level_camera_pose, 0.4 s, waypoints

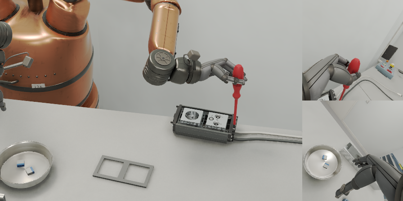R -386 845 930, 0 100 0, -16 0 -99, 81, tips 13 -10 103, 18 89 104, 3 90 105, -11 90 102. L 234 772 1003, 83 29 -47, -49 0 -87, 1, tips 17 -30 103, 15 -47 103, 6 -40 54, -9 -34 51. Camera 987, 0 64 77, 100 0 0
R404711483500600500484500401081t500500500i500500500m500500500r500500500 L558693501583529453451500413001t500500500i500500500m500500500r500500500

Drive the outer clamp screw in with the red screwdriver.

R404711482 L559695500552529419416500446000t500466479i505529481m500501501r500500498
